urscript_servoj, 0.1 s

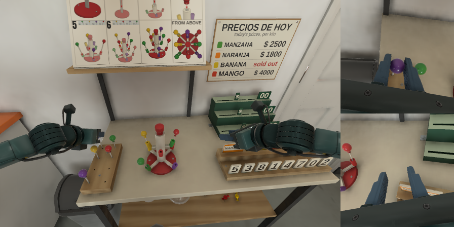R joints 89 79 -101 130 -135 40 50, 474 -246 136, 71 29 -64, 38 -93 0, 37. L joints 63 63 -74 117 -143 54 56, 548 245 109, 75 -13 -65, -17 -99 0, 24. Torso joints 372. Base. Head -5 35. Camera 117 -7 496, 81 -7 -58, -8 -100 0
servoj([1.5470, 1.3728, -1.7677, 2.2766, -2.3587, 0.7058, 0.8714]) # right
rq_move(170) # right
servoj([1.1036, 1.1004, -1.2955, 2.0353, -2.5023, 0.9452, 0.9808]) # left
rq_move(200) # left
set_torso([0.372])
set_base([0.000, 0.000, 0.0000])
set_head([-0.0826, 0.6144])

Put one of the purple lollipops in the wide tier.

servoj([1.5452, 1.3726, -1.7685, 2.2764, -2.3621, 0.7046, 0.8734]) # right
servoj([1.2110, 1.0911, -1.3061, 2.1126, -2.4110, 1.0291, 0.9271]) # left
rq_move(209) # left
set_base([0.000, 0.000, -0.0001])
